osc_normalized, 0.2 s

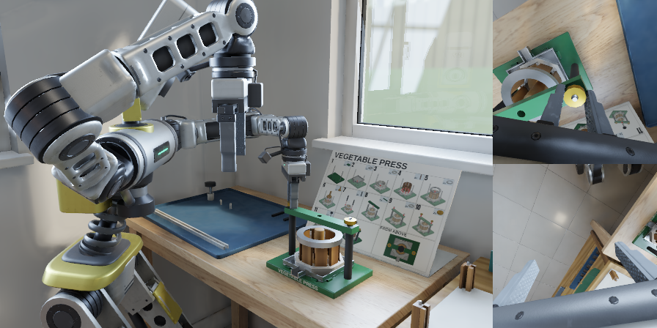R 330 -301 404, 0 0 -100, 0 100 0, 110. L 424 156 178, -1 0 -100, -18 98 0, 29. Base. Camera 421 -934 535, -11 97 -22, 99 11 -2

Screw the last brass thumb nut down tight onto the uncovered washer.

[0.000, 0.000, 0.000, 0.000, 0.000, 0.000, -1.00, -0.001, -0.004, -0.001, 0.000, 0.000, -0.665, 1.00, 0.000, 0.000, 0.000]
